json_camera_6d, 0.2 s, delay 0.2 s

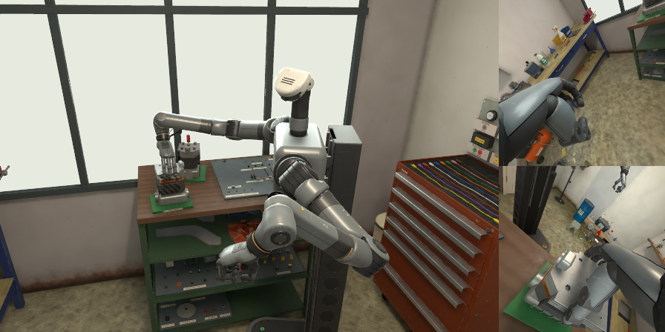R -373 16 1769, -4 90 42, 34 41 -85, 96, tips 17 -15 120, 30 111 120, 6 111 123, -18 111 120. L -33 290 957, -2 90 43, 97 12 -22, 10, tips 18 -28 107, 26 -65 109, 6 -44 75, -13 -40 67. Camera 957, 2 -90 -43
{"right": {"position": [-0.373, 0.016, 1.769], "rotation": [0.940, -0.106, 0.323, 0.337, 0.412, -0.846], "gripper": 0.096, "thumb": [0.017, -0.015, 0.120], "index": [0.030, 0.111, 0.120], "middle": [0.006, 0.111, 0.123], "ring": [-0.018, 0.111, 0.120]}, "left": {"position": [-0.033, 0.290, 0.957], "rotation": [0.254, -0.411, 0.876, 0.967, 0.122, -0.223], "gripper": 0.010, "thumb": [0.018, -0.028, 0.107], "index": [0.026, -0.065, 0.109], "middle": [0.006, -0.044, 0.075], "ring": [-0.013, -0.040, 0.067]}}

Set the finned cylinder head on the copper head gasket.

{"right": {"position": [-0.373, 0.014, 1.766], "rotation": [0.940, -0.105, 0.326, 0.339, 0.413, -0.845], "gripper": 0.094, "thumb": [0.014, 0.007, 0.123], "index": [0.032, 0.091, 0.124], "middle": [0.005, 0.097, 0.125], "ring": [-0.019, 0.100, 0.123]}, "left": {"position": [-0.032, 0.291, 0.956], "rotation": [0.253, -0.412, 0.876, 0.967, 0.124, -0.221], "gripper": 0.010, "thumb": [0.018, -0.028, 0.108], "index": [0.025, -0.065, 0.109], "middle": [0.006, -0.044, 0.074], "ring": [-0.013, -0.040, 0.067]}}
